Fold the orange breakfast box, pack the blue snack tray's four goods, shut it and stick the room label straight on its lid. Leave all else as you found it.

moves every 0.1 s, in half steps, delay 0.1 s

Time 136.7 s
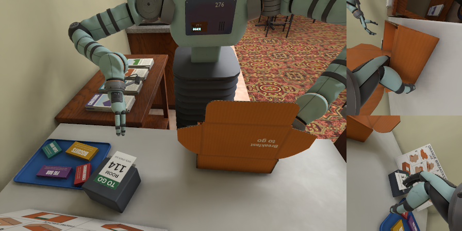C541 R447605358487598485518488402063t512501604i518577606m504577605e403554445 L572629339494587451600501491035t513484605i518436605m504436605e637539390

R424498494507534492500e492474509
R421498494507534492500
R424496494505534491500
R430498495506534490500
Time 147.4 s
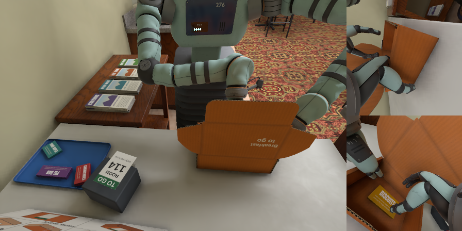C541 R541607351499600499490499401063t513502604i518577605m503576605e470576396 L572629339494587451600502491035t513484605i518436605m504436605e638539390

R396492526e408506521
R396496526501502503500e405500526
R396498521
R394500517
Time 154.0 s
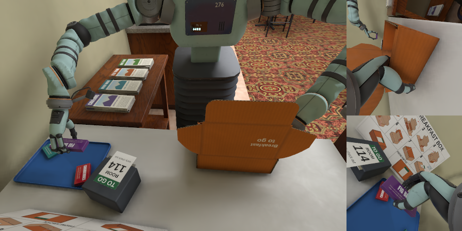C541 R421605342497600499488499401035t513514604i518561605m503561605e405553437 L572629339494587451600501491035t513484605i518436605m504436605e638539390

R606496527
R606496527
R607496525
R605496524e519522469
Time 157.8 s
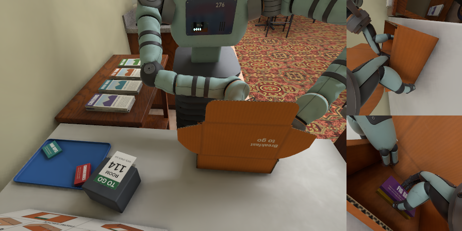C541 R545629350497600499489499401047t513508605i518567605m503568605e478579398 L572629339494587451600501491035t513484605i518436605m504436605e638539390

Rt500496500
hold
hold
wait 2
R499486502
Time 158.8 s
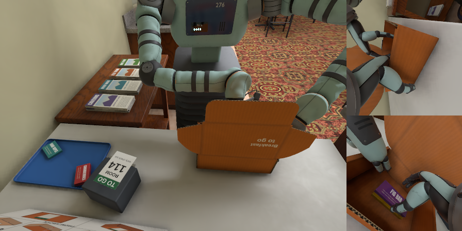C541 R544616350498600499489499401061t512502605i518576605m503576605e475576396 L572629339494587451600501491035t513484605i518436605m504436605e638539390

R425446520500512500500e442498502
R403476525502516501500
R395492527502516501500
R393498526501516503500
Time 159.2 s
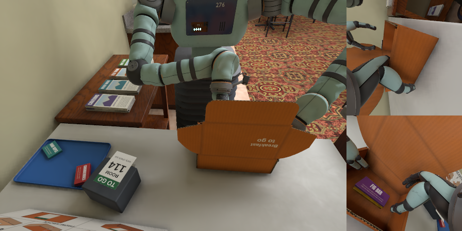C541 R527606354499600499481499402061t513502605i518576605m503576605e459577399 L572629339494587451600501491035t513484605i518436605m504436605e638539390

R392498523501514503500
R392498521502512501500
R391500518502512501500e411488542
R389500512501514503500
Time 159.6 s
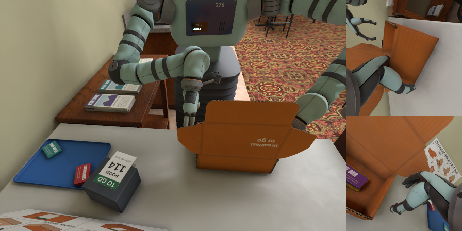C541 R504606358498600499471499404061t512502605i518576605m503576605e440578408 L572629339494587451600501491035t513484605i518436605m504436605e638539390

R389498510501516503500
R391498506500516500500
R392496505500514500500
R392496505502512501500
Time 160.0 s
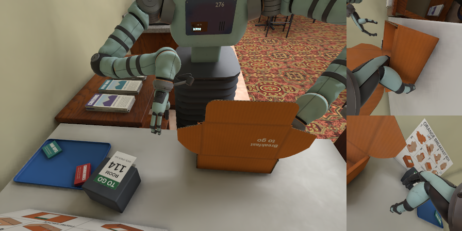C541 R480606360498600499461499408061t512502605i518576605m503576605e423573420 L572629339494587451600501491035t513484605i518436605m504436605e638539390

R393498503502510501500
R393498503499510502500
R393496503499510502500
R393496503500510500500
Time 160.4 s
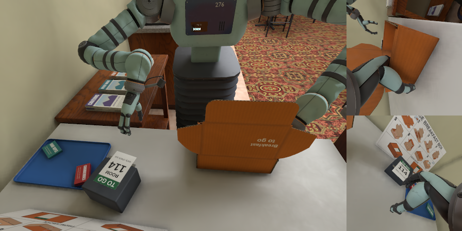C541 R456606360498600500454499411061t512502605i518576605m503576605e410564433 L572629339494587451600501491035t513484605i518436605m504436605e638539390

R393496503500512500500
R393496503499512502500
R396496502499510502500
R396496502500510500500
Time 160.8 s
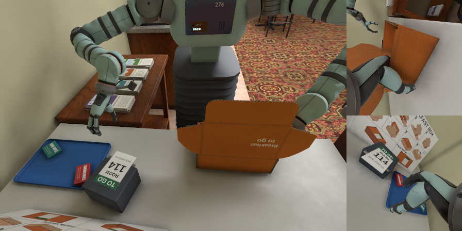C541 R432606360498600500446499416061t512502605i518576605m503576605e403555444 L572629339494587451600501491035t513484605i518436605m504436605e637539390

R393496503500510500500
R393496503499510502500
R395496504499510502500
R395496504499512502500
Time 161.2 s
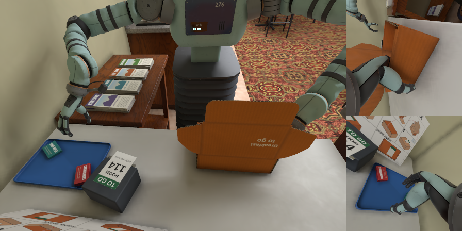C541 R408606360498600501440499420061t512502605i518576605m503576605e401548451 L572629339494587451600501491035t513484605i518436605m504436605e637539390

R395496504499514502500
R398504502499514502500
R407526502499510502500
R425552504
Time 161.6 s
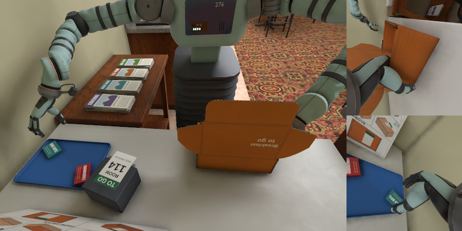C541 R385607360498600500433499426061t512502605i518576605m503576605e401548451 L572628339494587451600501491035t513484605i518436605m504436605e637539390

R461578502
R490588501e515552483
R503554502e509532485 L502498501
R506514501
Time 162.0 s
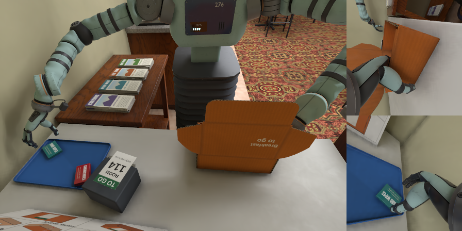C541 R377623361498600500432499426061t512502605i518576605m503576605e403557449 L572629339494587451600501491035t513484605i518436605m504436605e637539390

hold
hold
hold
R502498501
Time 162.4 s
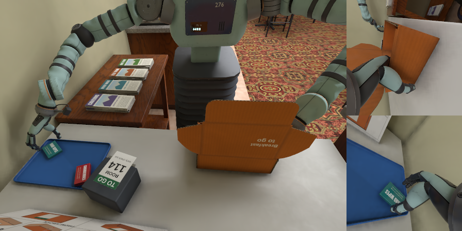C541 R377624361498600500432499426061t512502605i518576605m503576605e403558449 L572629339494587451600501491035t513484605i518436605m504436605e637539390

R503498502
R506496501
hold
hold
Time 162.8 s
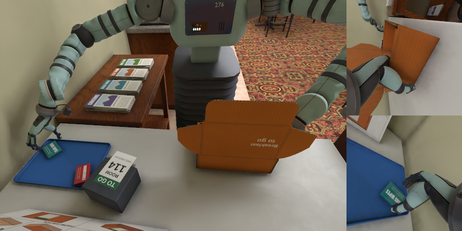C541 R377624361498600500432499426061t512502605i518576605m503576605e403558449 L572629339494587451600501491035t513484605i518436605m504436605e637539390

hold
R498520499
R497542498
R498540499500502500500
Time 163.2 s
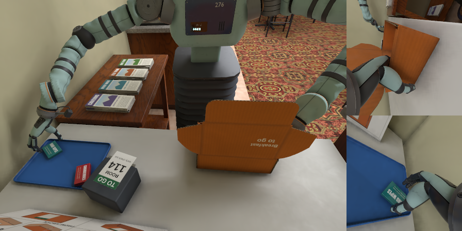C541 R377629360498600500432499426061t512502605i518576605m503576605e404561447 L572629339494587451600501491035t513484605i518436605m504436605e637539390

R501528503
R501514503
hold
hold
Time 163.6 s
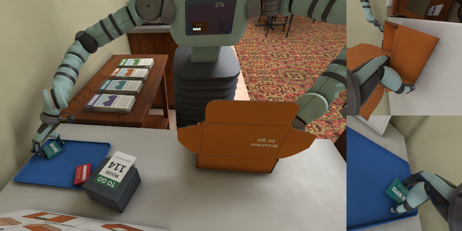C541 R377633360498600500432499427061t512503605i518576605m503576605e405564446 L572629339494587451600501491035t513484605i518436605m504436605e637539390

hold
Rt500502500i500497500m500497500
Rt500507500i500492500m500492500
Rt500511500i500488500m500488500
Rt501512500i500495500
Ri500495500m500495500
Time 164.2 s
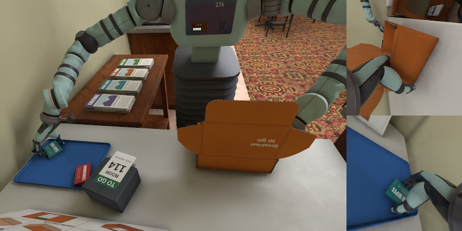C541 R377633360498600500432499427050t512505605i518567605m503568605e405564446 L572629339494587451600501491035t513484605i518436605m504436605e637539390

Rt501502500i500498500m500501500
Rt501508500i500493499m500498499
Rt501515499i499490499m500496499
Rt501517499m500495499
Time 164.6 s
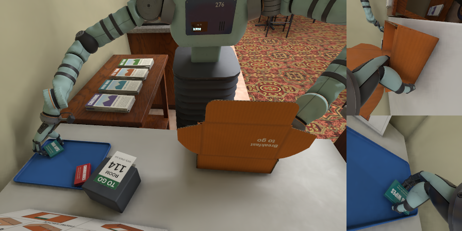C541 R377633360498600500432499427046t512507605i518565605m503566605e405564446 L572629339494587451600501491035t513484605i518436605m504436605e637539390

Rt501519498i500490498m500494499
Ri500490498
hold
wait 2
R501496503
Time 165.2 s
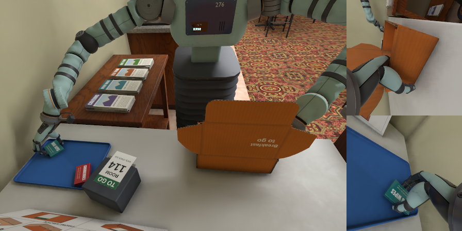C541 R377633360498600501432499427045t512507604i518564605m503565605e405564446 L572629339494587451600501491035t513484605i518436605m504436605e637539390

R501466503
R500428500
R501408503
R508406502
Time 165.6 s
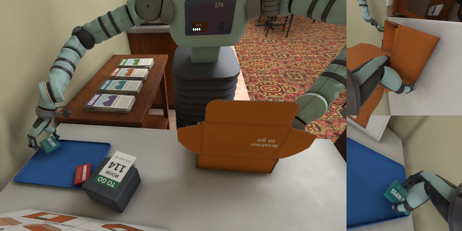C541 R377621360498600500432499427045t512507604i518564605m503565605e403556449 L572629339494587451600501491035t513484605i518436605m504436605e637539390

R528416503
R550428502500496500500
R572454501502488501500
R591480501501482498500
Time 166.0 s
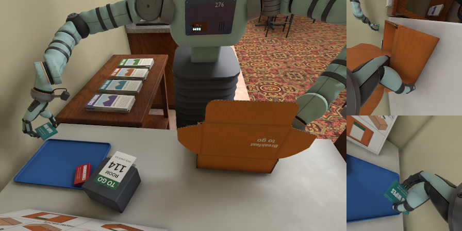C541 R387607360497600500435498424045t512507604i518564605m503565605e400547451 L572629339494587451600501491035t513484605i518436605m504436605e637539390

R602492501501482498500
R607494502501484498500
R607496502501484498500
R607498502500482500500
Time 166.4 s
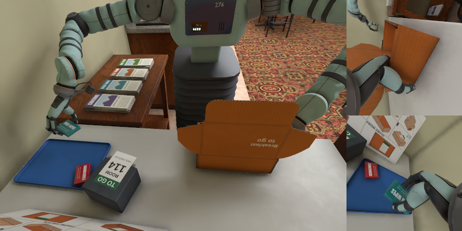C541 R409606360497600500445499417045t512507604i518564605m503565605e401549450 L572629339494587451600501491035t513484605i518436605m504436605e637539390

R608498503500482500500
R607496502501484498500
R607496502501484498500
R607496502499484497500
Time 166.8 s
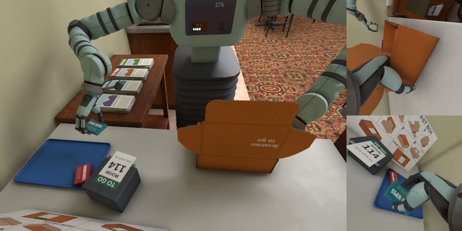C541 R433606360497600500456499410045t512507604i518564605m503565605e403555444 L572629339494587451600501491035t513484605i518436605m504436605e637539390

R607498502499484497500
R607498502500484500500
R607496502500484500500
R604496502500484500500
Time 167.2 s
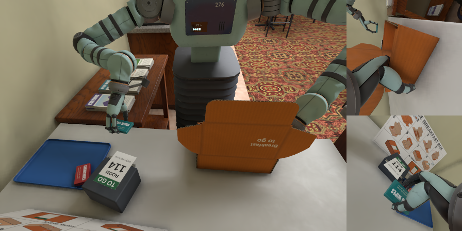C541 R456606360497600499467498406045t512507604i518564605m503565605e410565434 L572629339494587451600501491035t513484605i518436605m504436605e637539390

R604496502501484498500
R606496503501482498500
R605496501500480500500
R603496500500480500500e558524444
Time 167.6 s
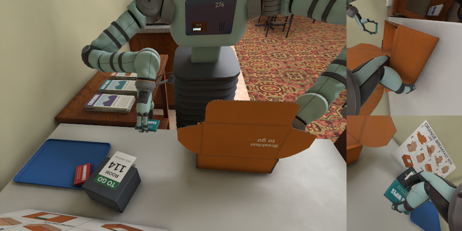C541 R479606360497600499480499402045t512507604i518564605m503565605e421573422 L572629339494587451600501491035t513484605i518436605m504436605e637539390

R604498498501484498500e565520443
R604498495499490497500e575522442
R604496491498494499500
R603496488
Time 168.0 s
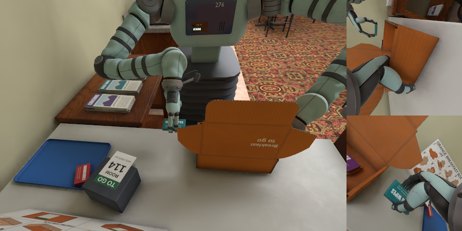C541 R502606359497600499489499401045t512507604i518564605m503565605e437577409 L572629339494587451600501491035t513484605i518436605m504436605e638539390

R603496485
R602496482
R601496480
R600498479
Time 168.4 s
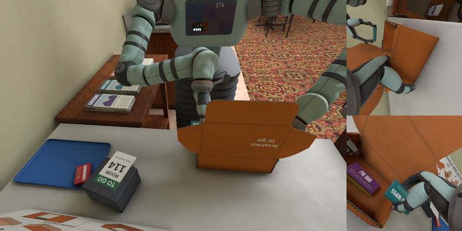C541 R525606354497600499489499401045t512507604i518564605m503565605e459579400 L572629339494587451600501491035t513484605i518436605m504436605e638539390

R596508481e589484477
R588524483499500497500e579484485
R556554489e550500498
R524578496e521516508
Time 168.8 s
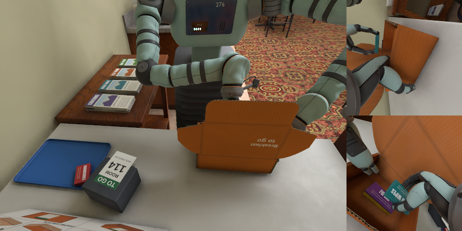C541 R544613350497600500489499401045t512507604i518564605m503565605e476577397 L572629339494587451600502491035t513484605i518436605m504436605e637539390

R503570499e505516510
R495548501
R495524501
R498506503
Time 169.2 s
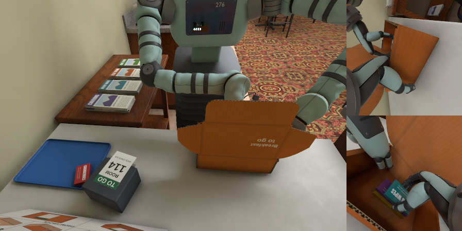C541 R545625350498600499489499401045t512507604i518564605m503565605e477580399 L572629339494587451600501491035t513484605i518436605m504436605e637539390

hold
hold
hold
hold
R495496501
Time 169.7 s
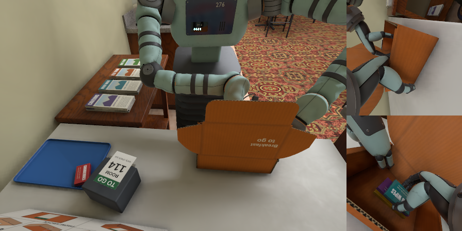C541 R545625350498600499489499401045t512507604i518564605m503565605e477580399 L572629339494587451600501491035t513484605i518436605m504436605e637539390

hold
R496498502
R496498502
hold
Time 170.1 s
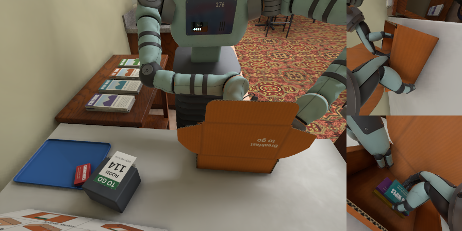C541 R544625350498600499489499401045t512507604i518564605m503565605e476580399 L572629339494587451600501491035t513484605i518436605m504436605e637539390

hold
Rt501511499i500494499m500497499
Rt500502500i500499500m500499500
Rt500499500i500501500m500501500
Rt500499500i500501500m500501500
Rt500498500i500502500m500502500
Rt500498500i500502500m500503500
Rt500496500i500508500m500507500
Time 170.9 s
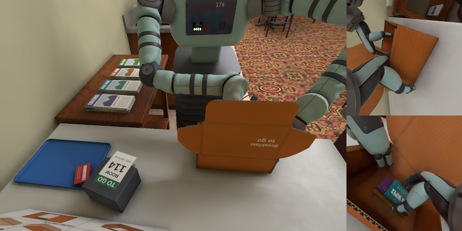C541 R544625350498600499489499401050t512505604i518567605m503567605e476580399 L572629339494587451600501491035t513484605i518436605m504436605e637539390

R499496502t501498500i500507500
Rt501500500
Rt501502500
hold
